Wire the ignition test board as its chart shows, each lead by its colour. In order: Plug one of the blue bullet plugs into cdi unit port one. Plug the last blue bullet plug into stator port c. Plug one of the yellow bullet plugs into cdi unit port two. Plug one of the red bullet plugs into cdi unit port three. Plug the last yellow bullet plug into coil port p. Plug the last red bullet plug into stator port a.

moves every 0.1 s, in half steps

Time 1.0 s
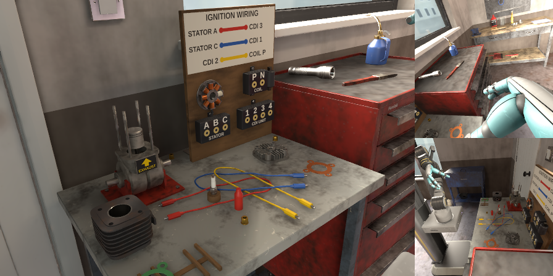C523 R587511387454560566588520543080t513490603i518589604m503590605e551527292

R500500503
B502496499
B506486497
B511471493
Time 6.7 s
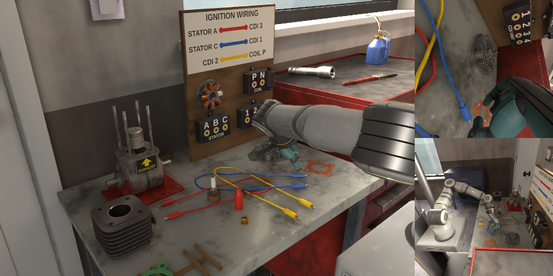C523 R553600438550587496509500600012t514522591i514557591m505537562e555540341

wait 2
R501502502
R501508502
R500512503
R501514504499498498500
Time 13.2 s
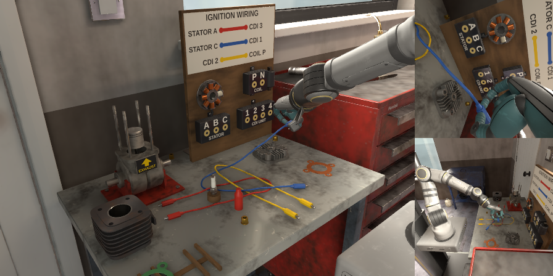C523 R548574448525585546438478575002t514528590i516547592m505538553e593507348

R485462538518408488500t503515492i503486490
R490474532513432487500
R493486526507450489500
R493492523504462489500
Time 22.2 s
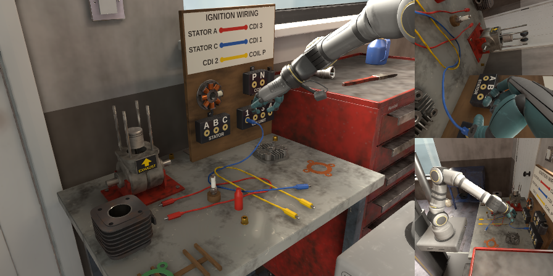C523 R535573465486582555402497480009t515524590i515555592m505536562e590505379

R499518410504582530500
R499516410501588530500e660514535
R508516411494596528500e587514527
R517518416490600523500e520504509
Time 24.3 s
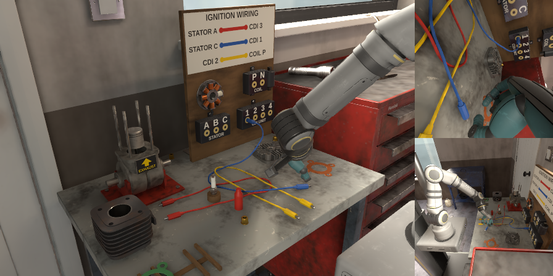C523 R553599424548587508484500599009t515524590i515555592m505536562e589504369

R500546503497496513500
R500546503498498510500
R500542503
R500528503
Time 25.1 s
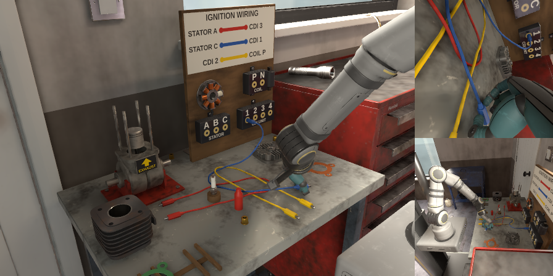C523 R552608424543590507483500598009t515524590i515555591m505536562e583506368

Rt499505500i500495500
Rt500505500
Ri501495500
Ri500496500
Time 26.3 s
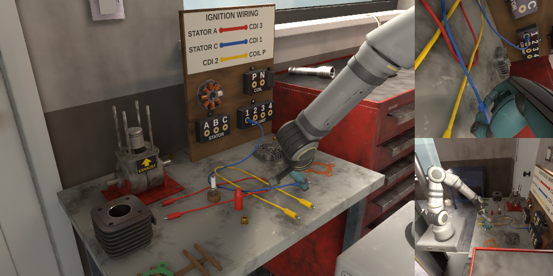C523 R552606424543590507483500598001t515529590i515549591m506537557e585505368

R500448503
R500444503
R500456503m500500498
hold
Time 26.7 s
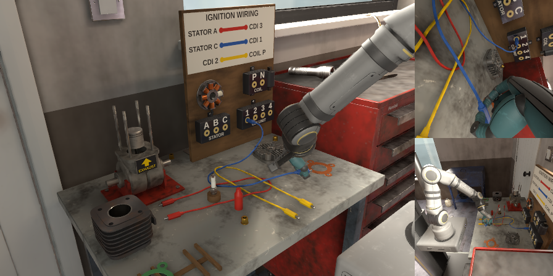C523 R552598424543590507483500598001t515529590i515548591m506537555e593503372

hold
R500498500m500501499
hold
hold
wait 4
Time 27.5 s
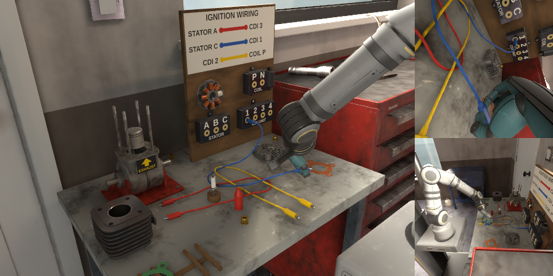C523 R552597424543590507483500598002t515529590i515548591m506537553e594503372

hold
hold
hold
hold
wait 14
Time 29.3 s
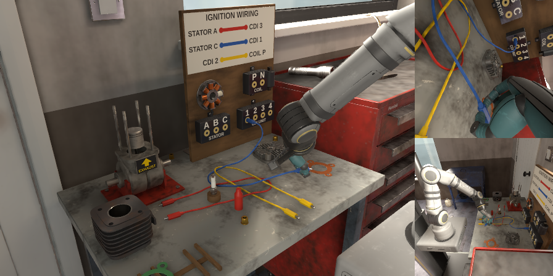C523 R552597424543590507483500598002t515529590i515548591m506537553e594503372

hold
hold
hold
hold
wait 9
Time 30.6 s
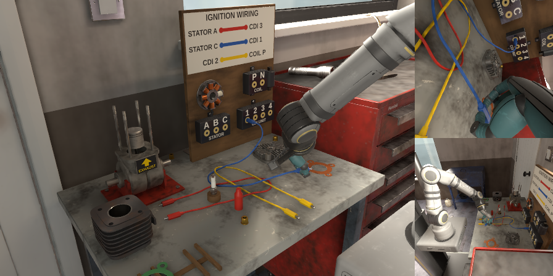C523 R552597424543590507483500598002t515529590i515548591m506537553e594503372

hold
hold
hold
hold
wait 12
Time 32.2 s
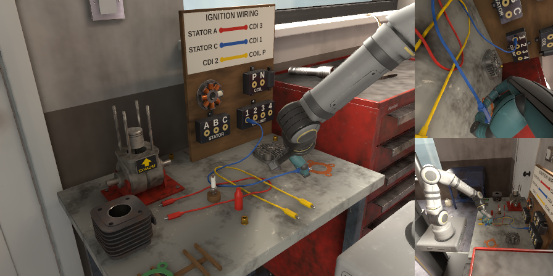C523 R552597424543590507483500598002t515529590i515548591m506537553e594503372

hold
hold
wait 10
Rt500505498i502493496m500500499
hold
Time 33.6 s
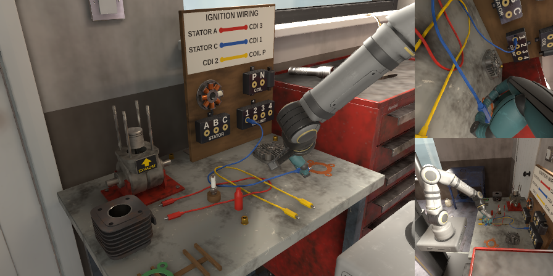C523 R552597424543590507483500598002t515529590i515549591m506537553e594503372

hold
hold
R498478504
R492456506501498502500
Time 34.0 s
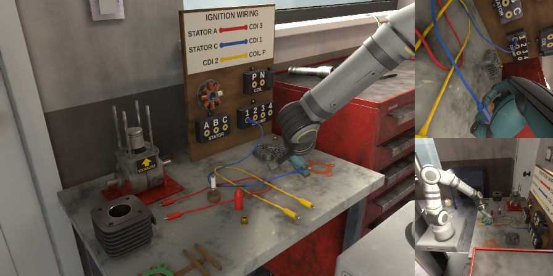C523 R552597424543590507483500598002t515528590i517548591m506537552e595503372

R479422515505482506500
R465400523512464511500
R452394533520438515500e615504556
R446402539528418519500t501506498i500493496e623514560
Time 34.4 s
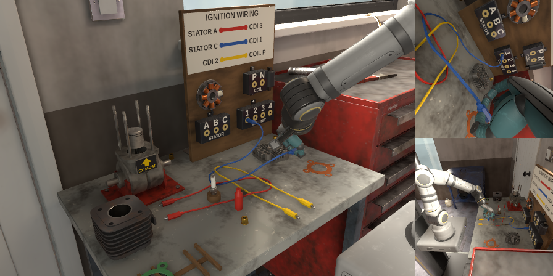C523 R548586426538591515472496596002t515528590i517548591m506537552e607502377

R442420542533404515500t501508497i500492495e618524556
R441434545533398512500t501510496i500490494
R441448548532396505500t502511495i502489493
R442460552530396499500t502513494i503488492
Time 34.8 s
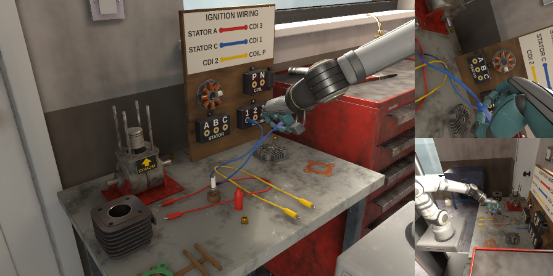C523 R537571435512588547426477563001t515529590i515548591m506537552e624506385

R446476554524402491500t502514493i503487491e532514520
R449492554519408485500e502506522
R457500555513416481500e499516552
R463506556509424482500e520552607
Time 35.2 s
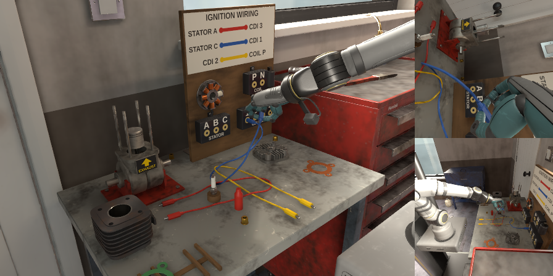C523 R528569444491582557403479515001t515529590i516548591m506537552e627508389

R466512553503432482500e541600658
R469526554501432479500
R467544561494424471500
R463560569489414468500e455678663
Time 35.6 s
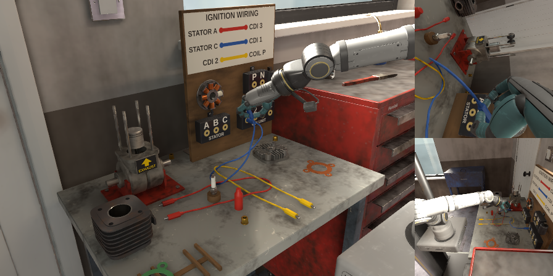C523 R523571452479583552403489478001t515529590i516548591m506537552e632526415

R456576579484408467500e404652629
R453584579482414471500e371608589
R456576569485438481500e383562549
R465558555e411528523
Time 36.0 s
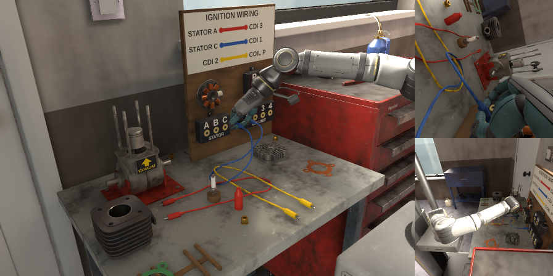C523 R516583464474591532422500438001t515529590i516548590m506537552e616547432

R479532535
hold
R498502507t501511495i502489493
Rt500506498i501492496
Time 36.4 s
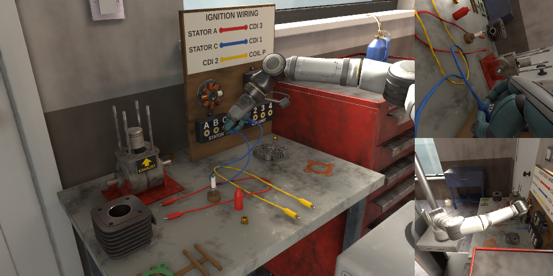C523 R513588468473592530425500433001t515529590i516548590m506537552e610548434

Rt500504499i501494497
hold
Rt500505498
R500500500503502500500
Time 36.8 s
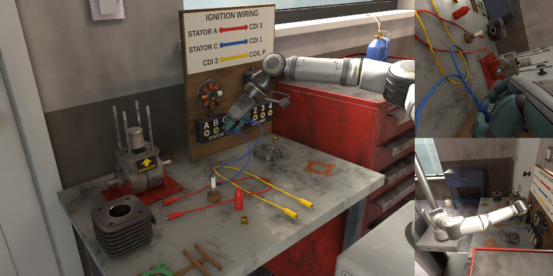C523 R513588468473591530425500434002t515528591i516548591m506537552e610548433

R501500502504506502500
R503500503507510505500
R502500506508514506500
R501500504508514506500
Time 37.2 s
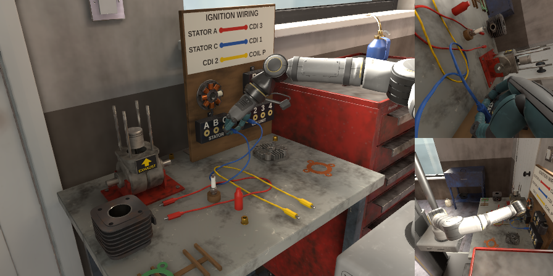C523 R513588469473590534422500437002t515528591i516548591m506537552e612547433

R498500504
R498500507
R495500509
R493500511
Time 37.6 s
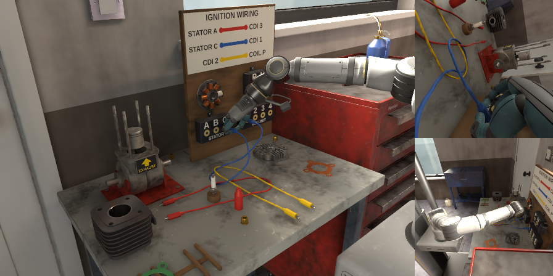C523 R513588470473589537420500440002t515528591i516548591m506537552e613546433

R491496508t501506497
R491494508
hold
R495494504t500508496i501493496
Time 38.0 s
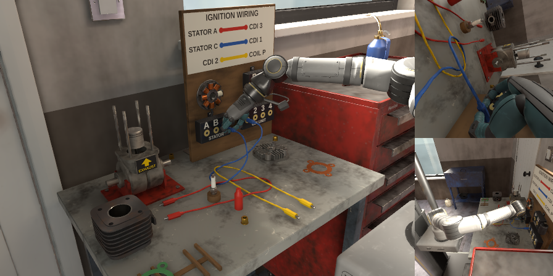C523 R511587471473589537420500440002t516528590i516548591m506537552e611546433

Rt500510495i501491495
Rt500511495i501490494
Rt500512494i502489493
Rt501514493i503487492
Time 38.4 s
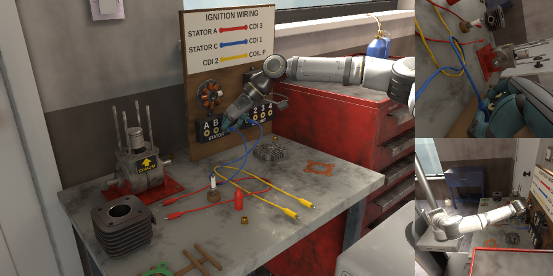C523 R511587471473589537420500440001t516529590i517548590m506537552e611546433

R497500505t501520487i503481486
R495502509t502521487i505481485
R496502514500502500500t502521487i505480485
R494500515t502520489i505480485
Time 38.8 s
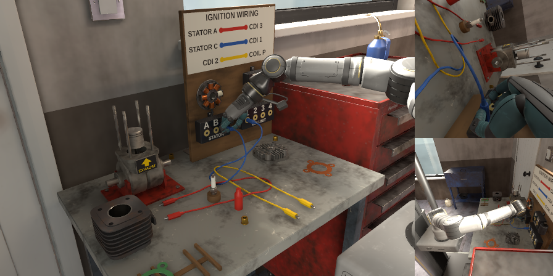C523 R511587471473589537420500440000t517531588i516548590m506537552e611547433

R494500518
R491500520
R490500523
R491498518t501518488i504483489
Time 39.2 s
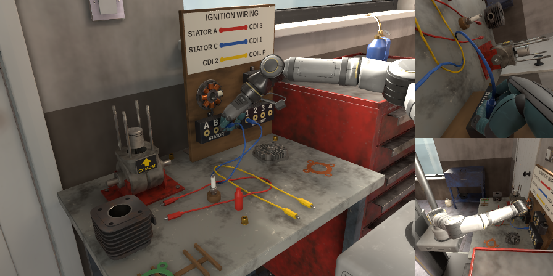C523 R510587473473589537420500440000t518535588i516543588m506538551e609547433

Rt501518487i504483488m500500501
Rt501519486i504483487
Rt501520485i504482486
Rt501521484i505481485
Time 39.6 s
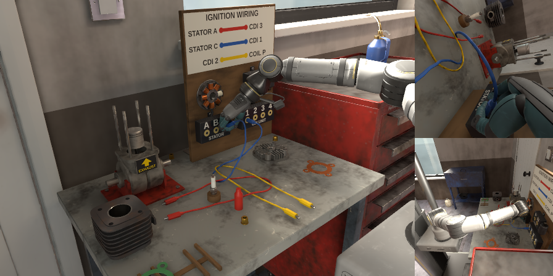C523 R509588474473589537420501440000t518535589i516542590m505538552e608548434

hold
Rt501522483i505481483
R501496502t501521484i505482484
R510498490t501520486i504483486
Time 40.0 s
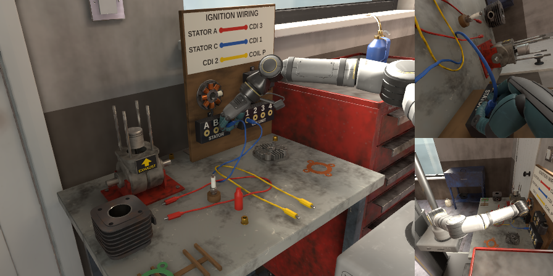C523 R509588474473589537420501440000t518535590i516542591m505538552e608548434

R521500475t500518487i504484487
R537504454t500517488i504485488
R552510437498502501500t500516489i503486489
R561518430497506500500i503485489
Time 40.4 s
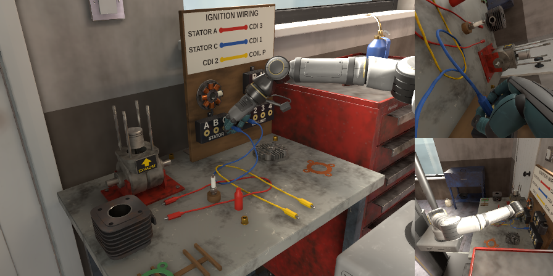C523 R513588470473589538419500441000t518535590i516542591m506538552e615545432

R563524431497510500500
R543520452i503486489
R524512473
hold
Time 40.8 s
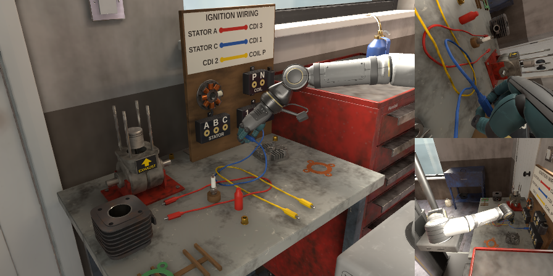C523 R522591460474589538417500445000t518535591i516542591m506538552e626541428

Rt500514490i503487490
Rt499509494i502492494m500501498
R502500499t498504496i501496497
R508504494500502500500t497500498i500500499m500501499
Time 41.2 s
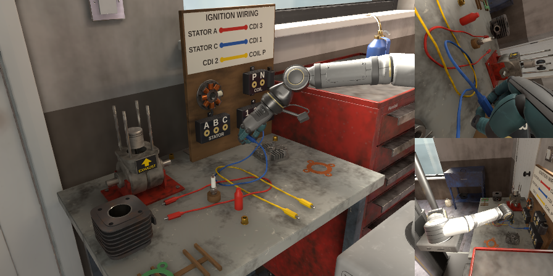C523 R522591459475589538417500445000t518535590i516542591m506538551e626541428

R517510483t497499499i500501500m500499502
R533520471500506500500m500499504
R544528459500508500500m500499505
R553538451500512500500t500501499m500499504
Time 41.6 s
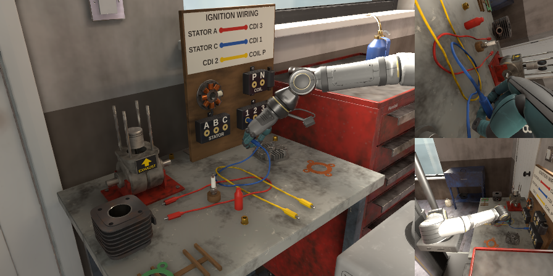C523 R526594456476589539415500447000t515533590i516544591m506538554e630540426

R556544449499514498500t500506496i501494496m500499503
R555552453499514498500t502512492i503489492
R547556459499512498500t502515490i503487490m500500499
R536556471
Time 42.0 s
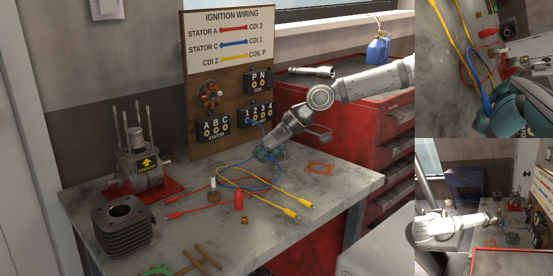C523 R535602448479589540412500453000t516534590i516542590m506537555e637535419

R525548480t502515490i503488491m500501498
R514532489500502500500t501512493i502490494
R507518497t500510495i501492496
Rt499503498i500499498m500500501
